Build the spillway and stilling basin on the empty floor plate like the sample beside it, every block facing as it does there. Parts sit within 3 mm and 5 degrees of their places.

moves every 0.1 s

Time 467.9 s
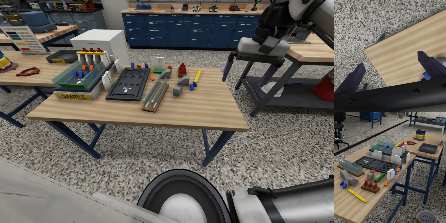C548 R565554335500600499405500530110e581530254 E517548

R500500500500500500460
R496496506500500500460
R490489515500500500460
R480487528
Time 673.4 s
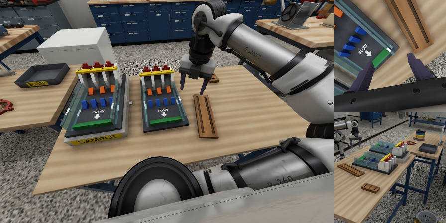C551 R525575337500600500591501458070e575539268 E490552

R527512493499505499500
R516511496
R507506498500501500500
hold
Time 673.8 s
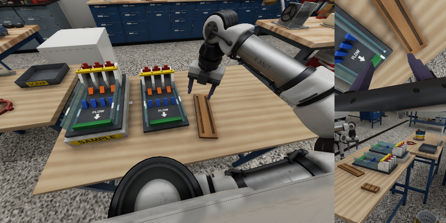C551 R531578336500600500589500455070e578542262 E490552

hold
hold
hold
hold
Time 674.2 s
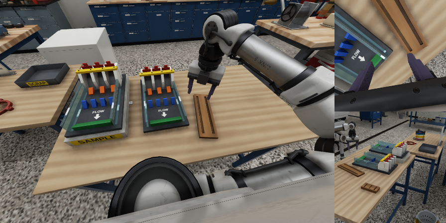C551 R531578336500600500589500455070e578542262 E490552

hold
hold
hold
hold
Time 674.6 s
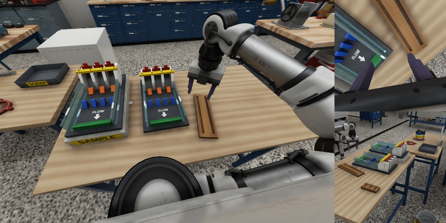C551 R531578336500600500589500455070e578542262 E490552

done
